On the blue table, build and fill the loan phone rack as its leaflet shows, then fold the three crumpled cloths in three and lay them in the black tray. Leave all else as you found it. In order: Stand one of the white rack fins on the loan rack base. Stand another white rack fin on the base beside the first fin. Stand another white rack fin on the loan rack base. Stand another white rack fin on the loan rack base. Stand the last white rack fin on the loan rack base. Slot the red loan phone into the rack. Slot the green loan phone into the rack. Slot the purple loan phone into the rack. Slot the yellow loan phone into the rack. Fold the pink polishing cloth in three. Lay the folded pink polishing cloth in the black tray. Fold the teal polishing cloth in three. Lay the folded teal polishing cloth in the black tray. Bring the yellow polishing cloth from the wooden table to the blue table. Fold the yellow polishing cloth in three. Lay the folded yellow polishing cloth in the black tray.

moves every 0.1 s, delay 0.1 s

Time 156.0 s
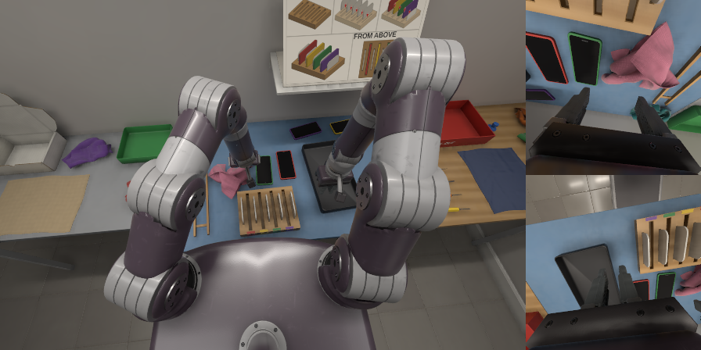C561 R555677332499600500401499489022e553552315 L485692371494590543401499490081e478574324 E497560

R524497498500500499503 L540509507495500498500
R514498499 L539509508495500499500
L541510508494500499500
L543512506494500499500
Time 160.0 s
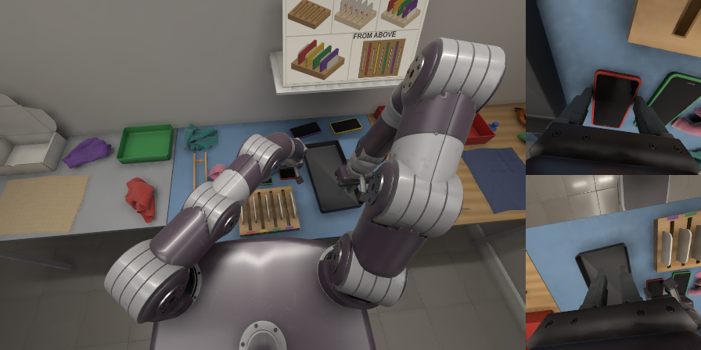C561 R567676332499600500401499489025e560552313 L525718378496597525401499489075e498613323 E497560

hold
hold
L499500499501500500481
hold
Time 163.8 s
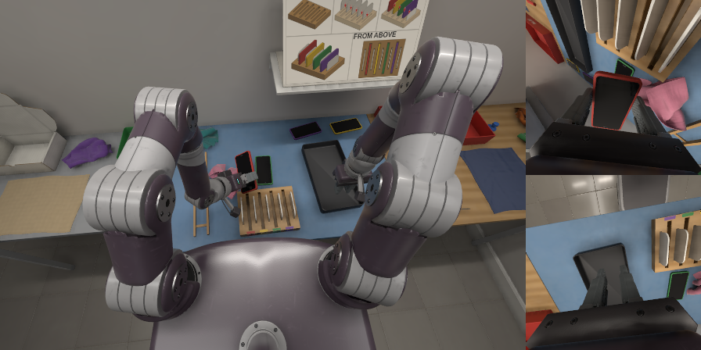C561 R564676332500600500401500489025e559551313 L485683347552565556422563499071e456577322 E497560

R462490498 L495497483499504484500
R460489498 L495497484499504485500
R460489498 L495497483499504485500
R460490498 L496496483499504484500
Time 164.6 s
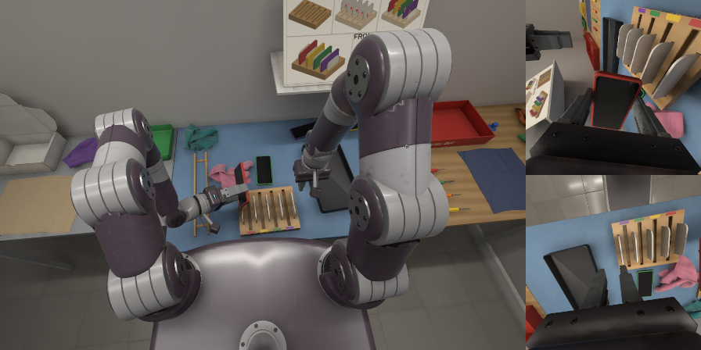C561 R533668332500600500401500489025e537545307 L482680334581536546459591502071e428594328 E497560

R459489498 L495496481499503483500
R460489497 L495495482499504484500
R462490497 L498495482499504485500
R462492498 L500496485499503487500
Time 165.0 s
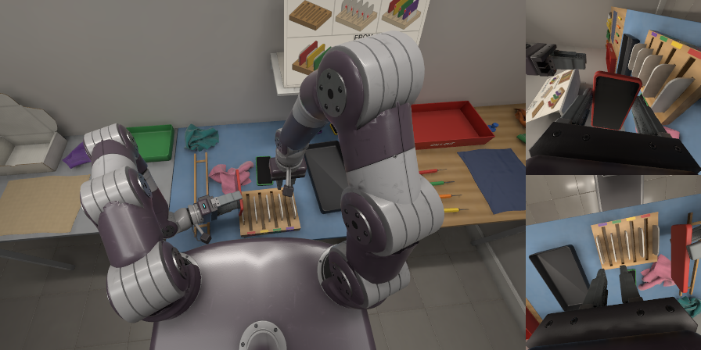C561 R515664331501600501401501489025e528544302 L480679326590514541484599501071e413609327 E497560

R463495498 L508497491499502490500
R465499498 L517498496499501495500
R467502498 L519499499500501498500
R468503497 L516499500
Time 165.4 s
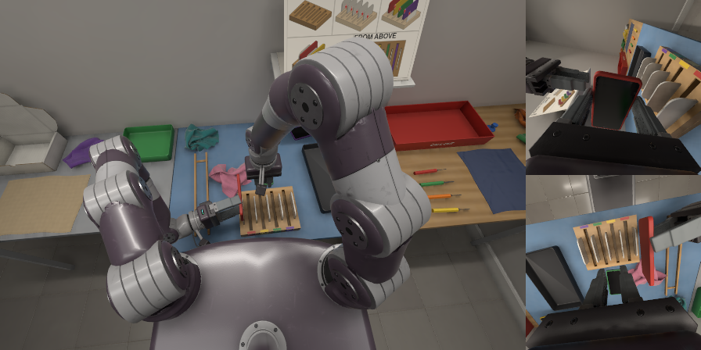C561 R499662331501600501401501489025e520545300 L483678322593501538499600499071e414616327 E497560

R473503497 L510499500
R481502497
R490501498
R497500499
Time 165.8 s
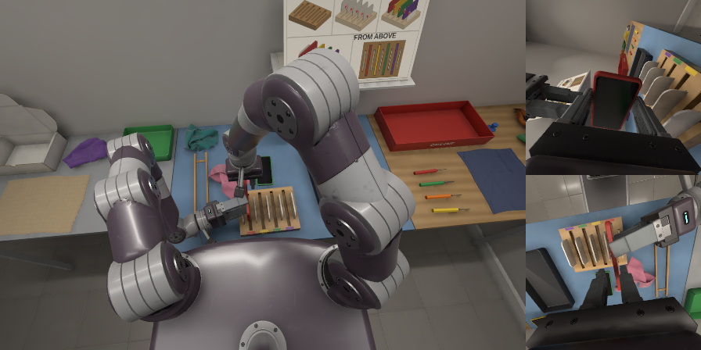C561 R487663330501600500401501489025e513549300 L487678322593500537500600500071e420617330 E497560

hold
R501499499500500501500
hold
hold
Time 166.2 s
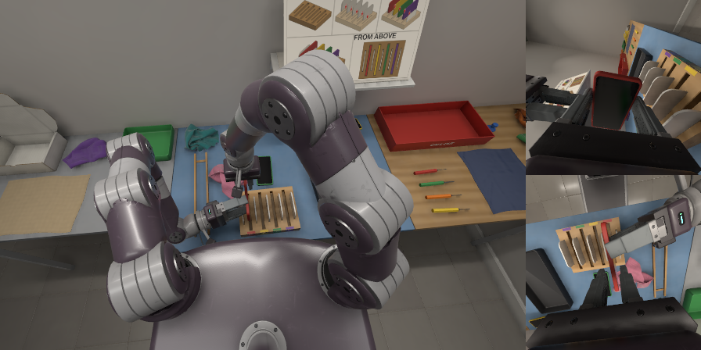C561 R486664330500600500401500489025e512549300 L487678322593500537500600500071e420617330 E497560

hold
R502499499 L502499499
R503499500 L503499500
hold
R502500499
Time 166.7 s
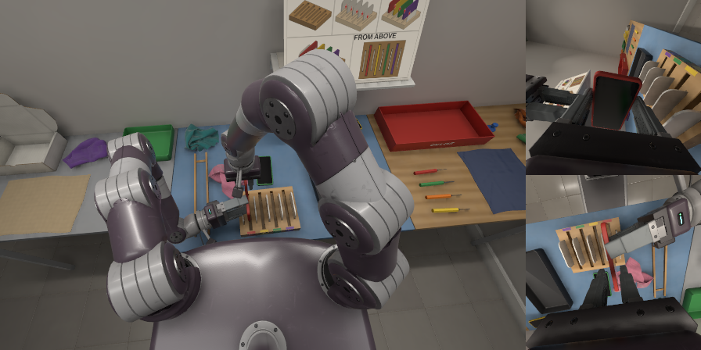C561 R487664331500600500401500489025e513549300 L488678322593501537500600500071e421617330 E497560

hold
hold
R502503498
R502507497500500500497
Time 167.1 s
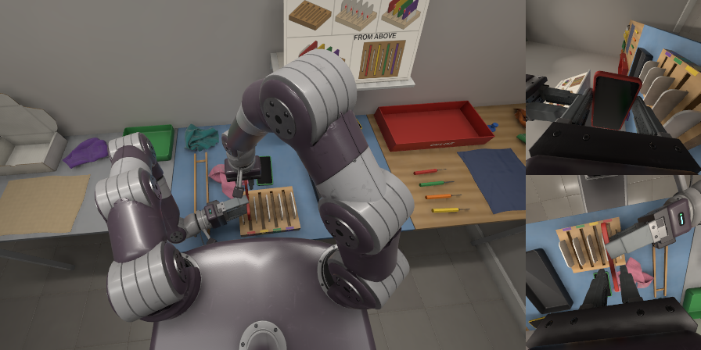C561 R487664330500600500401500489025e513549300 L488678322593501537500600500071e421617330 E497560

R503511496
R502513496500500500495
R502515497
R501515499
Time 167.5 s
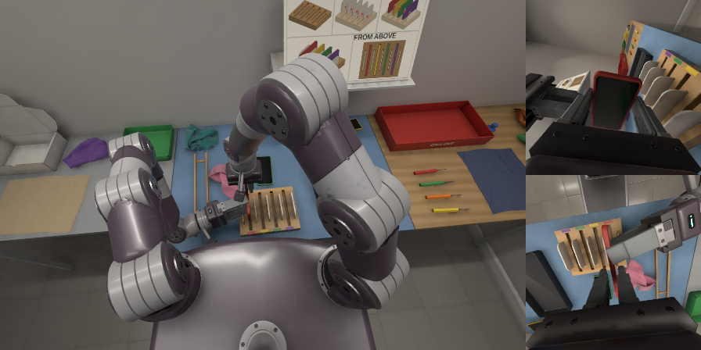C561 R488668329500600500401500489018e511551302 L488678322593501537500600500071e421617330 E497560

R501512499
R501509499
R501504499
hold
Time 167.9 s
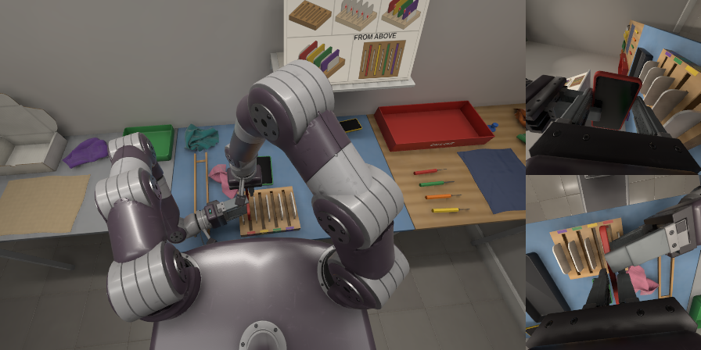C561 R488674329500600500401500489018e509555305 L488678322593501537500600500071e421617330 E497560

hold
R501499499500500500481
hold
hold
hold
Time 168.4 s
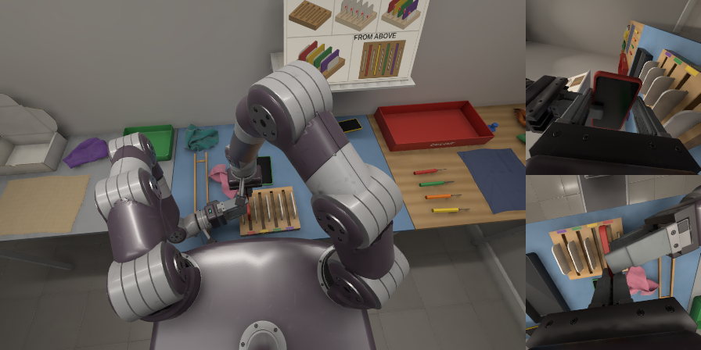C561 R488675329500600500401500489008e508555305 L488678322593500537500600500071e421617330 E497560

hold
hold
L501499499500500500512
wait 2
R501499499
hold
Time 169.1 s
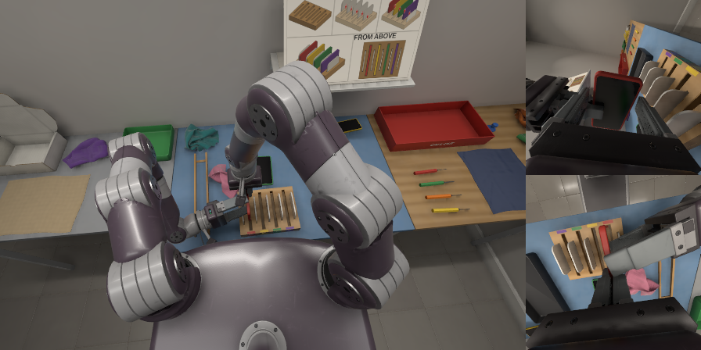C561 R488675329500600500401500489008e508555305 L488678322593500537500600500083e421617330 E497560

hold
L497499498
L491499497
L483500497
L477500497500500501500
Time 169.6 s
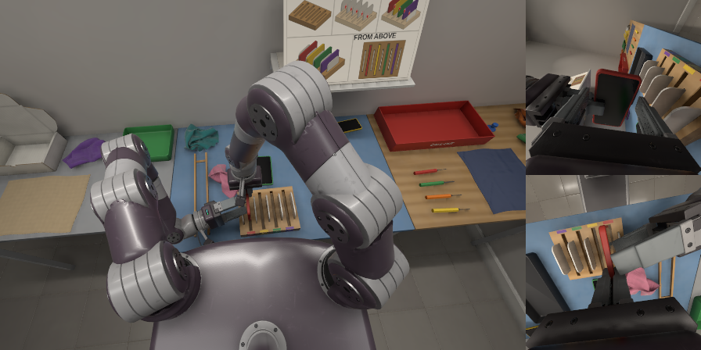C561 R488675329500600500401500489008e508555305 L485678321593500537500600500083e417617329 E497560

L477501500501499504500
R501500499 L481502504501498508500
R502505499 L486503509501498513500
R502511499 L488504513501497516500
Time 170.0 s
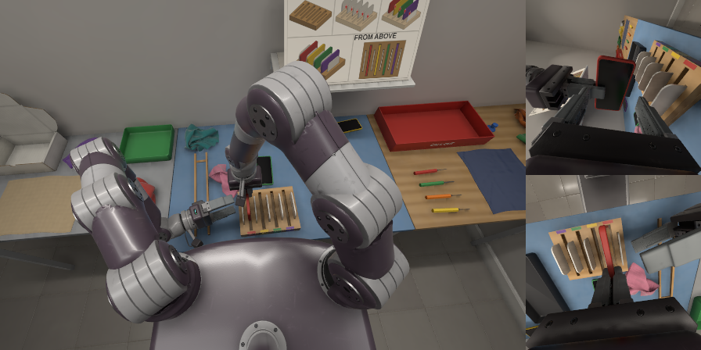C561 R488675329500600500401500489008e509555305 L476679323592508539491600501083e406613323 E497560

R501515499 L489504514502497517500
R501518499 L489504514502497517500
R501519499 L488505514502496517500
R501520499 L488504514502496518500
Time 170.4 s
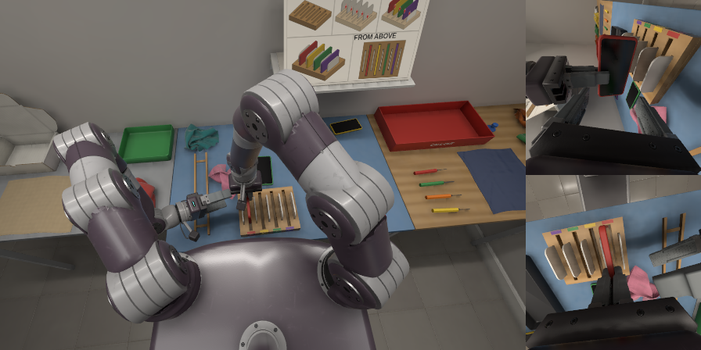C561 R488683329501600500401500489008e506560308 L470681329585529544466594502083e406601322 E497560

R501520499 L488504515502496518500
R501519499 L488504515501496517500
R501519499 L487504515501496517500
R501518499 L487503514502497517500
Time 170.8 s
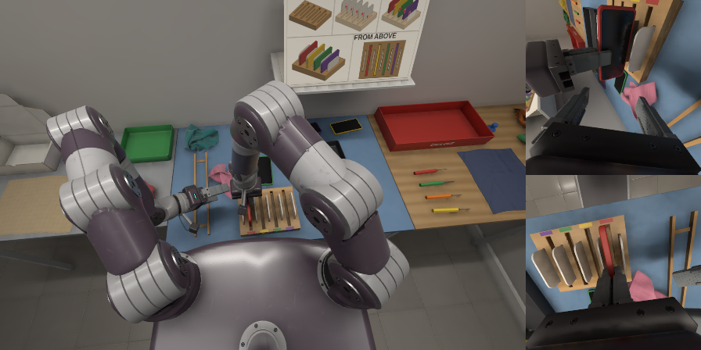C561 R488692329500600500401500489008e502568312 L464684336572549550443582502083e411590323 E497560

R501513499 L487503514502497518500
R501508499 L487503514502496518500
R501503499 L487503514502496517500
L487503514502496517500
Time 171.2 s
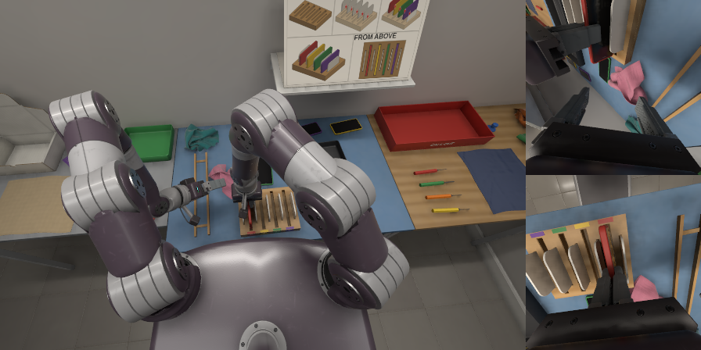C561 R488698329500600500401500489008e500574314 L458686343554564555423564501083e419581324 E497560

L486502515502496518500
L486502514502496518500
L486502514502496517500
L486502514502496517497
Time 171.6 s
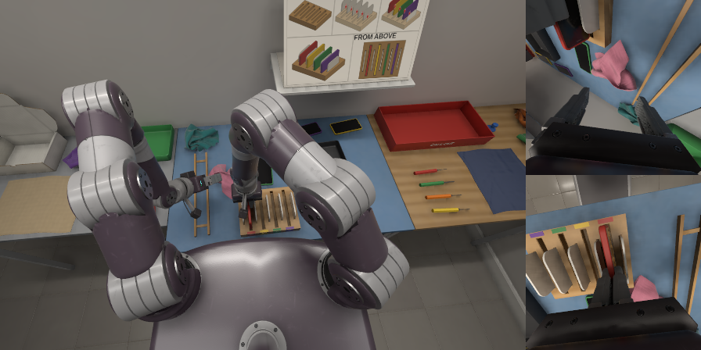C561 R488698329500600500401500489008e500574314 L451687350533574559409542498083e428576325 E497560

L486501515502496518500
L486501514502496518500
L486501514502496517500
L487500513501496516500
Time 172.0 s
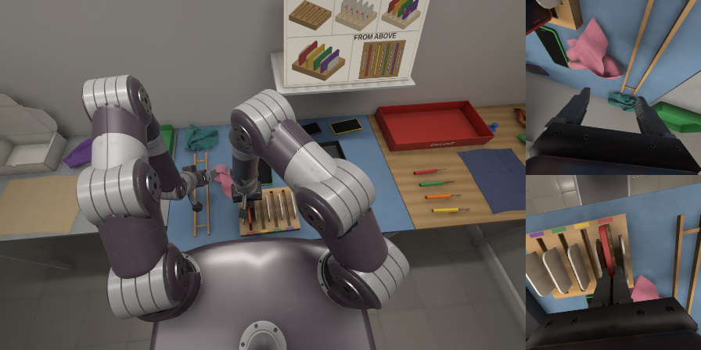C561 R488698329500600500401500489008e500574314 L444688356509577563402517494080e437574326 E497560

L490500510501497513500
L494500506501498509500
L497499502501499505500
L500499500
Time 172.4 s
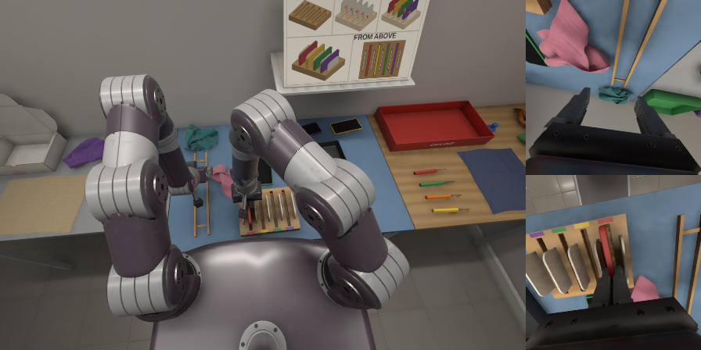C561 R488698329500600500401500489008e500574314 L440689360494577564400500490080e443575328 E497560

hold
hold
hold
R500500500
R500501500
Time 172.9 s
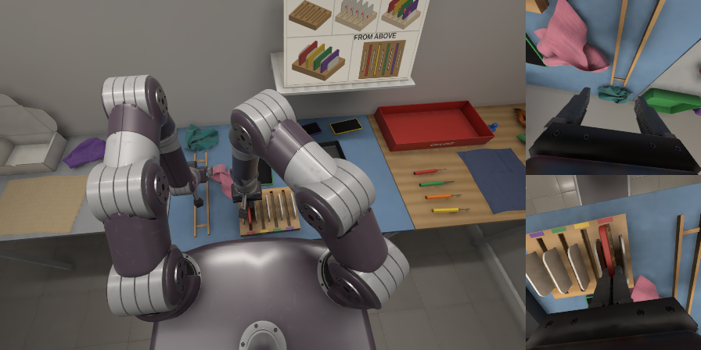C561 R488698329500600500401500489008e500574314 L440689360494577564400500490080e444575328 E497560

R501502500
R501502499
R501503499
R501503499
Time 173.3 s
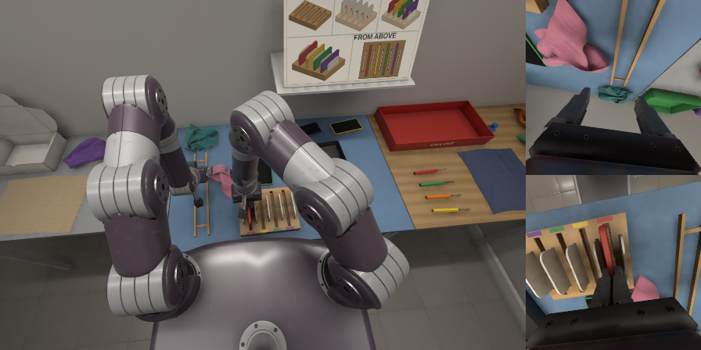C561 R487699329500600500401500489008e500575314 L440689360494577564400500490080e444575328 E497560

R501503499
R501503499
R501503499
R501502499
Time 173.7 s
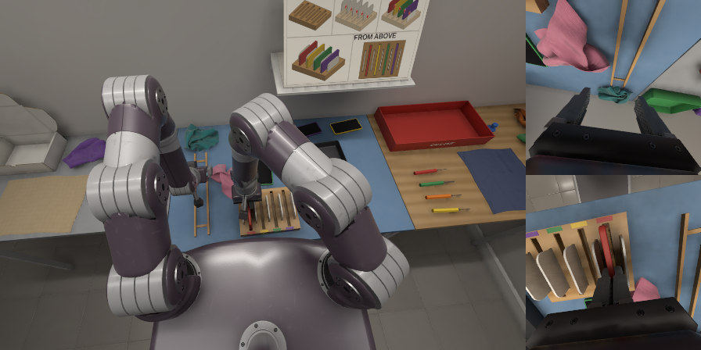C561 R488701329500600500401500489008e499577315 L440689360494577564400500490080e444575328 E497560

R500502499
R500503499
R501503499
R501503499
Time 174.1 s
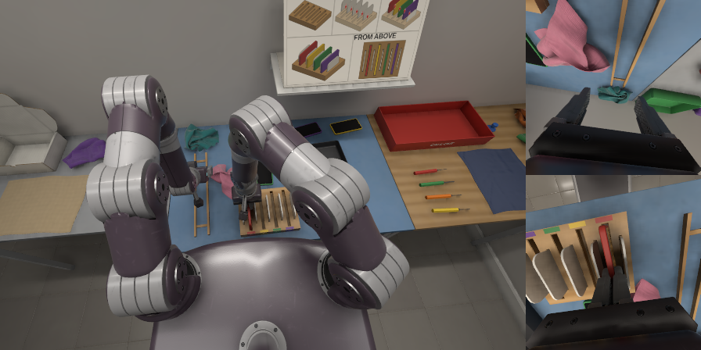C561 R487703329500600500401500489008e499578315 L440689360494577564400500490080e444575328 E497560

R501503499
R501503499
R501503499
R501499499500500500500
